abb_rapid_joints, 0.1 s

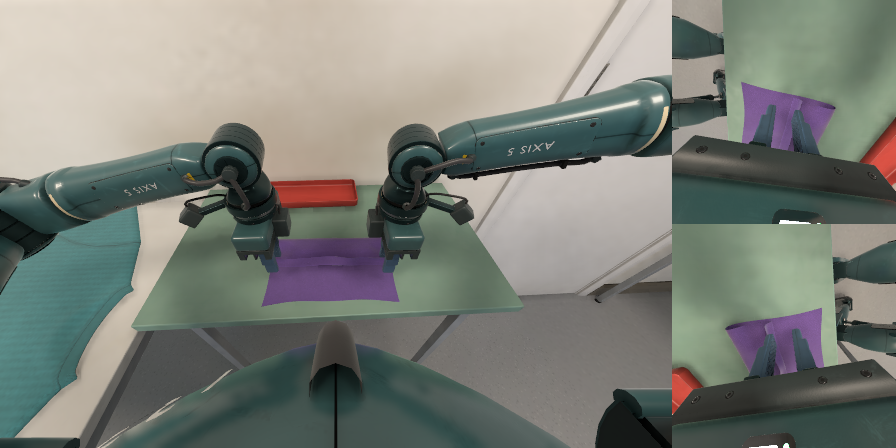R joints 112 33 -110 120 -77 75 -9, 363 -96 46, 0 0 -100, -100 -2 0, 24. L joints 82 39 -76 122 -91 100 -6, 362 117 48, 1 -2 -100, 100 3 1, 24. Torso joints 258. Base. Head 0 45. Camera 111 0 389, 71 0 -70, 0 -100 0
T_ROB_R: MoveAbsJ [112.3,32.6,-110.0,119.7,-77.0,74.8,-9.0], vmax, fine, tool0;
T_ROB_R: g_MoveTo 24.0;
T_ROB_L: MoveAbsJ [81.5,39.1,-76.0,122.3,-91.4,99.8,-6.1], vmax, fine, tool0;
T_ROB_L: g_MoveTo 23.7;
Set_torso [258.2];
Set_base [0.0,0.0,0.0];
Set_head [0.0,44.8];

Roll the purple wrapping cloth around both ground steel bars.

T_ROB_R: MoveAbsJ [113.7,33.7,-109.6,126.2,-77.1,74.3,-3.8], vmax, fine, tool0;
T_ROB_L: MoveAbsJ [81.9,39.8,-76.4,129.3,-89.8,99.5,0.5], vmax, fine, tool0;
Set_base [-0.2,0.0,0.0];
